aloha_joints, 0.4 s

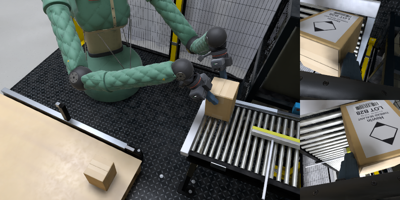R joints 60 0 -53 78 44 -64 12, 923 299 656, 47 60 -65, -74 66 8, 0. L joints 34 31 -10 110 25 -102 53, 841 400 656, 57 10 -81, -53 81 -27, 0. Torso joints 318. Camera 1376 -162 1377, -59 22 -77, 34 94 1
[0.595, 0.541, -0.170, 1.922, 0.435, -1.788, 0.930, 0.00, 1.050, 0.000, -0.929, 1.354, 0.761, -1.114, 0.218, 0.00, 0.318]

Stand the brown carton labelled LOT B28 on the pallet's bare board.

[0.656, 0.530, -0.166, 1.942, 0.463, -1.847, 0.934, 0.00, 1.093, -0.002, -0.919, 1.387, 0.796, -1.167, 0.240, 0.00, 0.317]
